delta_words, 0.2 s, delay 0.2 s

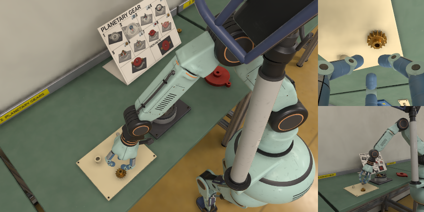R -151 878 381, -33 94 -12, -11 -16 -98, 26, tips 0 -21 146, 18 10 146, -18 11 147. Base. Camera 969, 0 81 58, 100 1 0

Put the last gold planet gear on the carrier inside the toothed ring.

R left 1 down 20 near 14 tipaway 7 ccw 3 tipright 19t500501500i500500500m500500500 B500500500
